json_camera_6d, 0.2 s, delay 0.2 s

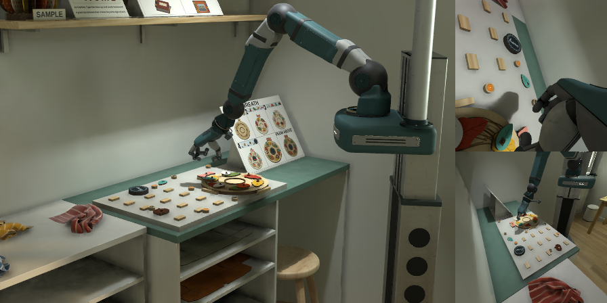R -76 37 2246, 8 87 49, -98 -1 18, 24, tips 16 20 106, 16 74 108, 6 44 74. Base. Camera 676, 0 -97 -24
{"arm": {"position": [-0.076, 0.037, 2.246], "rotation": [-0.165, 0.499, -0.850, -0.983, -0.010, 0.184], "gripper": 0.024, "thumb": [0.016, 0.020, 0.106], "index": [0.016, 0.074, 0.108], "middle": [0.006, 0.044, 0.074]}, "base": [0.000, 0.000, 0.000]}

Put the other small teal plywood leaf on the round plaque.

{"arm": {"position": [-0.179, 0.062, 2.273], "rotation": [-0.219, 0.432, -0.875, -0.974, -0.046, 0.221], "gripper": 0.024, "thumb": [0.016, 0.020, 0.106], "index": [0.016, 0.074, 0.108], "middle": [0.006, 0.043, 0.073]}, "base": [0.000, 0.000, 0.000]}
